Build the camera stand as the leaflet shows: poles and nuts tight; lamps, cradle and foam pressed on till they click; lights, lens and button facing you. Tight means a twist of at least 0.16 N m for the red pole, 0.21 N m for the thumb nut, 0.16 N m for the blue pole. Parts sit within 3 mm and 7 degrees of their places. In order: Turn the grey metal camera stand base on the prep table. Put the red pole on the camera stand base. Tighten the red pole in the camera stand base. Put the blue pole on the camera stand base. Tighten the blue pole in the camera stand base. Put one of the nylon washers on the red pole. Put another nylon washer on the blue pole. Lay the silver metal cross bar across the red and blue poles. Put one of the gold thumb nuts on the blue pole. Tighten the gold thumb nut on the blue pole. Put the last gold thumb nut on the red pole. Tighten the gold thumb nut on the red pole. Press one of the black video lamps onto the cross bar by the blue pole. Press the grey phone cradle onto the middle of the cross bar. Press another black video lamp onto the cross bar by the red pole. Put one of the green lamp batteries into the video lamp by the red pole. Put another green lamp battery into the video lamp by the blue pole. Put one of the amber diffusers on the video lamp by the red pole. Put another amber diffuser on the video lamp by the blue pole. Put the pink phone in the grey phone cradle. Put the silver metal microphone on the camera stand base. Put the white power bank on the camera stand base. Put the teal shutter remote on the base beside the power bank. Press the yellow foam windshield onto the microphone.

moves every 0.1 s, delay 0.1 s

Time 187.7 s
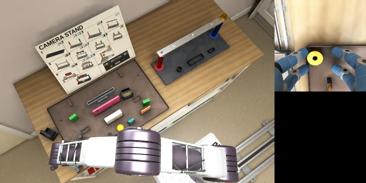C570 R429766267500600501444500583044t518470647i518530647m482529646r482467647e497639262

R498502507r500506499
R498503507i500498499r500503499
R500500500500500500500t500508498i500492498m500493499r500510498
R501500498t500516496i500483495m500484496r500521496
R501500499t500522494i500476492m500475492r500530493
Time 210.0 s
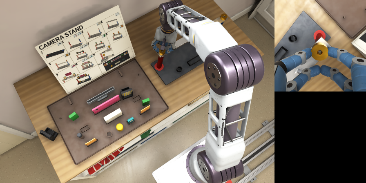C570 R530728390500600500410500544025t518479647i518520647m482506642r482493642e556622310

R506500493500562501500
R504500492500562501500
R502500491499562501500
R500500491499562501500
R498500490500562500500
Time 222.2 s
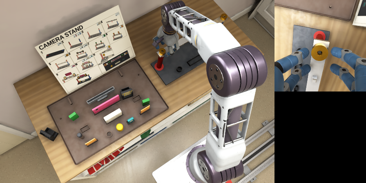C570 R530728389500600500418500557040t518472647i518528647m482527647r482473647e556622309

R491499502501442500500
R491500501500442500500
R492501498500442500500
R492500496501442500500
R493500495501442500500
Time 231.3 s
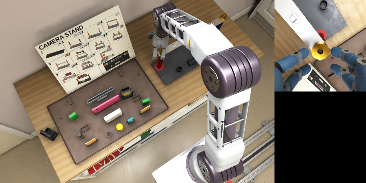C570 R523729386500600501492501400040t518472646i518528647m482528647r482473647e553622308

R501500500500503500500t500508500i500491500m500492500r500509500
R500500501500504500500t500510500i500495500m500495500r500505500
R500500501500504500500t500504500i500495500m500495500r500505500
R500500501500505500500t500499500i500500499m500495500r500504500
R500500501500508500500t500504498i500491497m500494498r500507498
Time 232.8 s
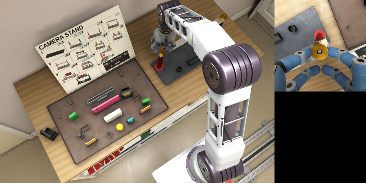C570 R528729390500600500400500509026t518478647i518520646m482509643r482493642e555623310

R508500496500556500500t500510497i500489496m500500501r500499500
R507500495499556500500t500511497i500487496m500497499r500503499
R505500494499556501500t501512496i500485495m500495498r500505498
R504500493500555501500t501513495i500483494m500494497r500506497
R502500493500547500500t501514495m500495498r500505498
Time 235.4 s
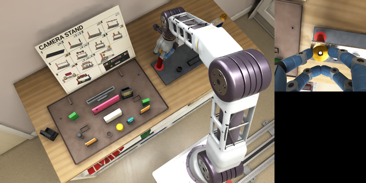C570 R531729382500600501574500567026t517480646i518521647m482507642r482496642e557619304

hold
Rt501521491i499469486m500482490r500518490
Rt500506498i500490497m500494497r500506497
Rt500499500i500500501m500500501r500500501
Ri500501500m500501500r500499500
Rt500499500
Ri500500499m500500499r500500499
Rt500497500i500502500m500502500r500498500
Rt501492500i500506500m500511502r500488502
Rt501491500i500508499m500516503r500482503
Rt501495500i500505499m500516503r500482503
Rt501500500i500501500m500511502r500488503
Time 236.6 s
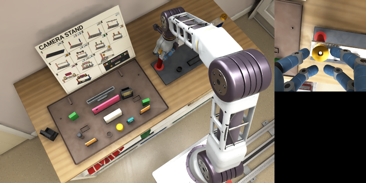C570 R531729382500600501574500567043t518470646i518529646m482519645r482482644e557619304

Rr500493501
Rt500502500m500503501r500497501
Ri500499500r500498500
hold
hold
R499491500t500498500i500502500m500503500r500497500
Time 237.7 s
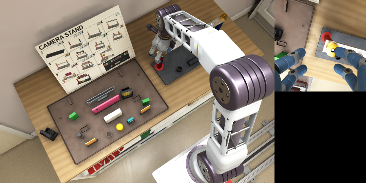C570 R521720375500600501557499582054t518465646i518535647m482535647r482464646e555616297

R449515462499460500500
R449526462500460500500
R449533462500460500500
R450536462500461500500
R454537465499466500500
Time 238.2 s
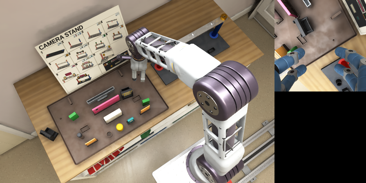C570 R495733356501600500490500599055t518464646i518536647m482536647r482464646e543618294

R460535469499473501500
R472532479499484501500
R484525488500494501500
R494515496
hold
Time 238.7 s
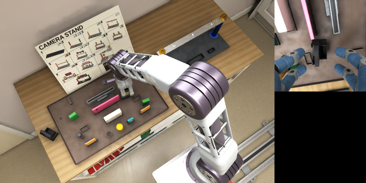C570 R482748346501600500464500593055t518464646i518536647m482536647r482464646e532623296

R500500500
hold
R500501500
R501507500
R502516499
R502524499
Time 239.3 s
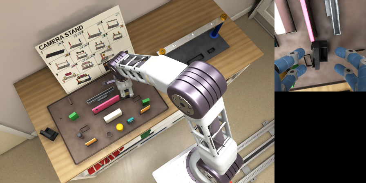C570 R482751346500600500465500593055t518464646i518536647m482536647r482464646e531624297

R502528499
R501531499
R501530500
R500524500
R500517500
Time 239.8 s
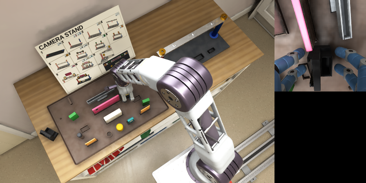C570 R483765346500600500465500593055t518464646i518536647m482536647r482464646e525630303

R500509500
hold
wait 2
Rt500502500i500498500m500498500r500501500
Rt500505500i500495500m500495500r500505500
Rt500508500m500491500r500508500
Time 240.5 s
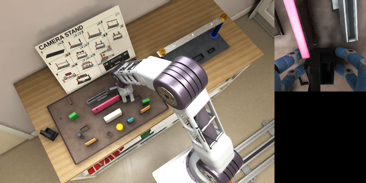C570 R483768346500600500465500593052t518466646i518534647m482534647r482465646e524631304

Rt500505500i500495500m500495500r500510500
Rt500505500i500495500m500495500r500505500
Rt500504500i500495500m500500499r500504500
Rt500505499i500492498m500491498r500508498
Rt500517494i500475491m500473491r500526491
R500499500t500528489i500460482m500459482r500539482
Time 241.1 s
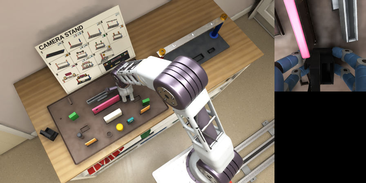C570 R483767346500600500464500593040t518472647i518529646m482529646r482472646e524631304

R501492500t500527489i500462483m500461483
R503482502t500524491i500465486m500464485r500535485
R511471508t500522492i500468488m500467487r500533487
R521463516t500521492i500470488m500469488r500531488
R530456522500499500500t500520493i500471489m500470489r500530489
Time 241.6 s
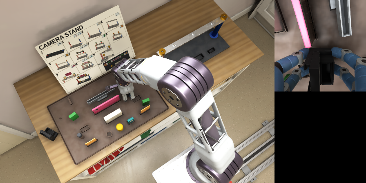C570 R486759348500600500464500593037t518474646i518527646m482527646r482473646e531626301

R535451526500498500500i500472490m500471489r500529489
R537448527500498500500t500519493
R538448528500498499500i500473490m500472489r500528489
R538449529500498499500
R540451530500498499500
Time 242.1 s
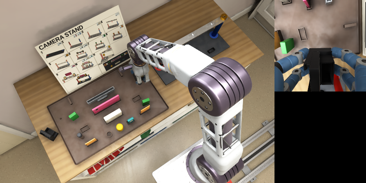C570 R504734361500600500462500592038t518473646i518527646m482527646r482473646e548617295

R543455531500498500500
R546462534500497500500
R550475537500497499500
R554488540500497499500
R556496541500497499500
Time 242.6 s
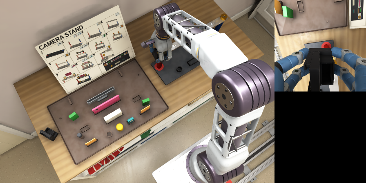C570 R528715378500600499458500591038t518473646i518527646m482527646r482473646e559616298

R557498541501497499500
R557500541501497499500
R557501541501497500500
R557502542500497500500
R557502541500497499500
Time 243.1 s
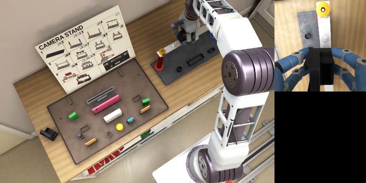C570 R557714399499600500453500588038t518473646i518527646m482527646r482473646e568622312

R556503542501497499500
R556504541501497499500
R557505541
R556506540501498500500
R550507536501498500500
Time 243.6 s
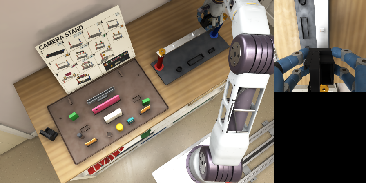C570 R587716420500600499449501586038t518473646i518527646m482527646r482473646e580636330

R541509530
R527512520
R515514511
R505510504
hold
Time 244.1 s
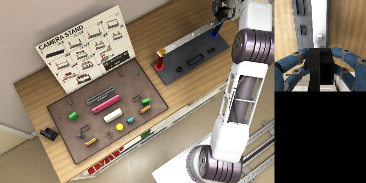C570 R602722431500600500447500585038t518473646i518527646m482527646r482473646e586647339

hold
hold
R493500495
R486500491
R482500489
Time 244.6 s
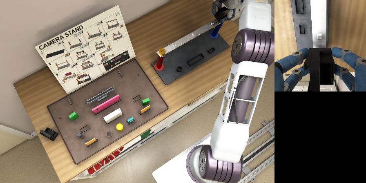C570 R601723430500600500448500585038t518473646i518527646m482527646r482473646e585645338

R484501489
R484501489
R484500490
R489500494
hold
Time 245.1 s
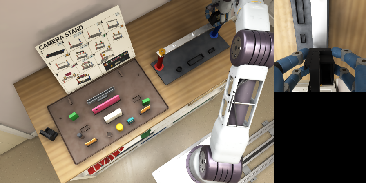C570 R592723425500600500447500585038t518473646i518527646m482527646r482473646e581639333

R500500500499500500500
hold
hold
hold
R500502500
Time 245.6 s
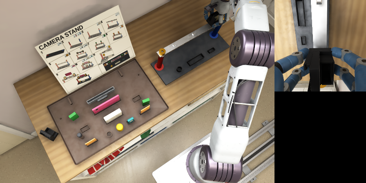C570 R592723425500600499447501585038t518473646i518527646m482527646r482473646e581640334

R500505500
R500506500
R500506500
R500505500
R500506499
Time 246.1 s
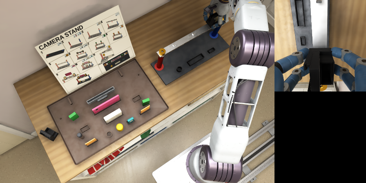C570 R592726425500600499447501585038t518473646i518527646m482527646r482473646e581640334

R500505499
R501505500
R500499500
hold
hold
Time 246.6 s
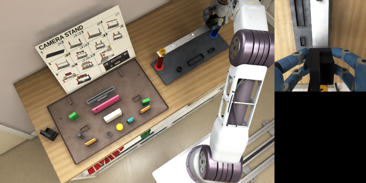C570 R592726425500600499447501585038t518473646i518527646m482527646r482473646e581640334

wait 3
R500501500
R500502500
R500504500
R500504500
R500504500
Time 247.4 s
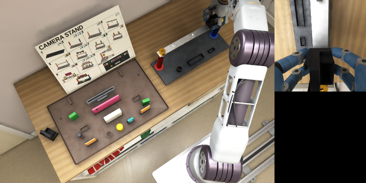C570 R592728425500600499447501585038t518473646i518527646m482527646r482473646e581641335

R500504500
R500504500
R500500500
hold
hold
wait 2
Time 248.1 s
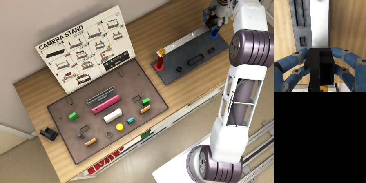C570 R592728425500600500447500585038t518474646i518527646m482527646r482473646e581641335

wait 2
R500503500t500520493i500472490m500471489r500529489
R500507500
R500509500
R500511500500500500500
R500511500
hold
R500507500
R500504500
R500502500
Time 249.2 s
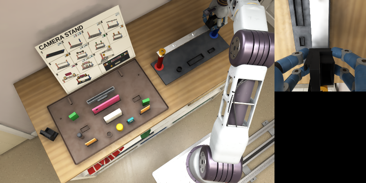C570 R592729425500600500447500585038t518474646i518527646m482527646r482473646e581641335

R500500500
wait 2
Rt500515496i500478493m500477493r500522493
Rt500505498i500492498m500492498r500508498
Rt500499500i500500501m500500501r500500501
Ri500501500m500501500r500499500
hold
Rt500499500i500500499m500500499
Rt500497500i500502500m500502500r500498500
Rt500494500i500505500m500505500r500494500
Ri500506500m500506500r500493500
Ri500504500m500504500r500495500
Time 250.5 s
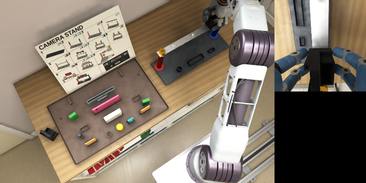C570 R592729425500600500447500585049t518468646i518532646m482532646r482468646e581641335

Rr500498500
Rr500500501
Rt500500501
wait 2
R500493500
R500484500
R500473500
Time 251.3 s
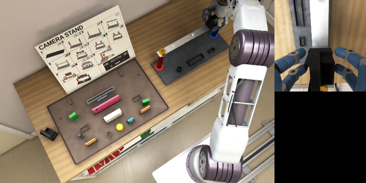C570 R592727425500600500447500585053t518466647i518535646m482535646r482465647e581640334

R500467500
R500465500
R500468501
R500480501
hold
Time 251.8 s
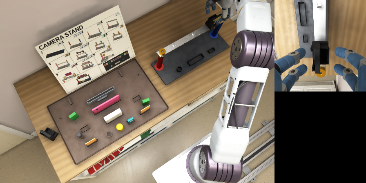C570 R592711425500600500447500585053t518466647i518535646m482535646r482465647e581638332

hold
hold
R490499494t500502500i500499501m500499501r500502500
R478497487t500506500i500495501m500495501r500506500
R461497477t500509500i500492500m500492500r500509500
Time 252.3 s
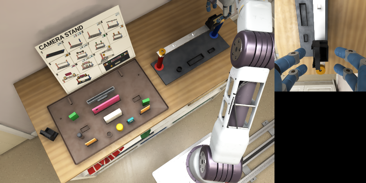C570 R590710423500600500448500585052t518467647i518535647m482535647r482466647e579635329

R451501471t500511500i500489500m500489500r500511500
R442503466t500506500i500493500m500494500r500506500
R439505464t500505500i500495500m500495500r500506500
R437506463t500502499r500503499
R438507463t500507498i500492498m500491498r500509498
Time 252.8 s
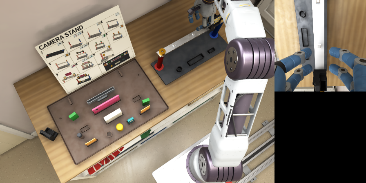C570 R562711408501600500447500585030t518478647i518524647m482524647r482477647e567624315

R438507463t500501500i500498500m500498500r500501500
R438508463t500502500i500496499m500496499r500503499
R438509464t500497501i500501501m500501501r500497501
R439511464
R439514464r500498501
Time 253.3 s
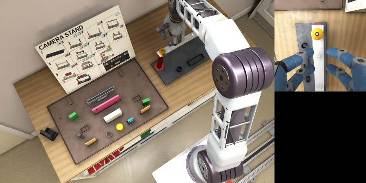C570 R530716389501600500447500585024t518480646i518520646m482520646r482481646e556619304

R440518464499501501500
R441521465
R442523465
R442525466
R442526466
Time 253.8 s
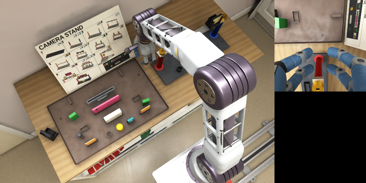C570 R500726371501600500448500585026t518479647i518521647m482521647r482479647e543621300

R442526466
R442527465
R442528466
R443528467
R448528469
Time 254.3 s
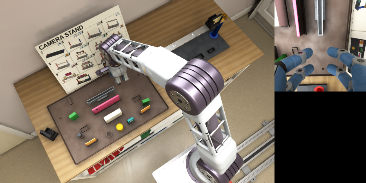C570 R470740354501600500448500585026t518479647i518521647m482521647r482479647e526628299

R454526473
R468524481
R482520489
R493513496
R498505499
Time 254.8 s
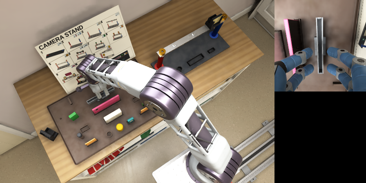C570 R452752343500600500448500585026t518479647i518521647m482521647r482479647e514635298

hold
hold
R501507500
R501514500
R501522500
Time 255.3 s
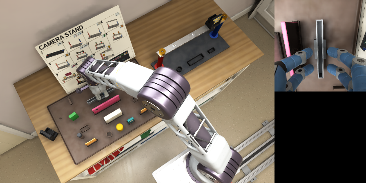C570 R452755343500600500448500585026t518479647i518521647m482521647r482479647e513636299

R501524500
R501522500
R501516500
R500508500500501500500
hold
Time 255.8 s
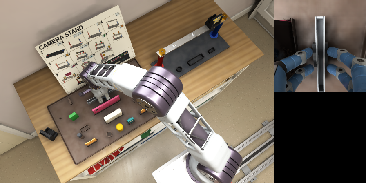C570 R453764343500600500448500586026t518479647i518521647m482521647r482479647e510640302

hold
hold
Rt500504500i500496500m500496500r500504500
Rt500505500i500494500m500494500r500505500
Rt500505500r500506500
Rt500505500i500494500m500494500r500506500
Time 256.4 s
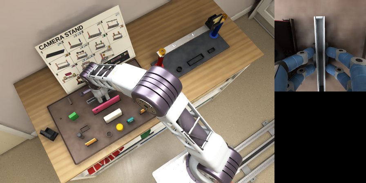C570 R452764343500600500449500586017t518484647i518516647m482516647r482483647e510640302

Rt500501499i500498499m500498499r500502499
Rt500507497i500488495m500488495r500511495
Rt500515493i500477489m500477489r500523489
Rt500523488i500467481m500467481r500533481
R501496500t500526486i500464478m500463477r500537477
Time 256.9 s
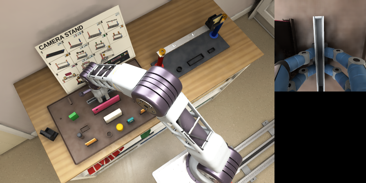C570 R452764343500600500449500586010t518487646i518512646m482513646r482487646e510640302

R502488501t500526485i500464477
R508478505
R519472512
R531467519t500525486
R540463523
